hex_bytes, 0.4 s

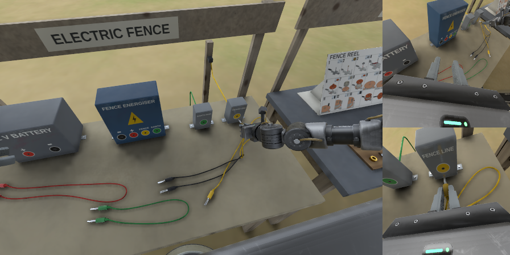R 241 621 528, -18 63 75, 97 0 24, 12. L -462 383 228, 51 58 64, 79 0 -62, 30. Base. Camera 679, 0 77 64, 100 0 0

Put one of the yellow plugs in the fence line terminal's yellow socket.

89A7FF8BF800800800FED800800800800800800BA9800800800
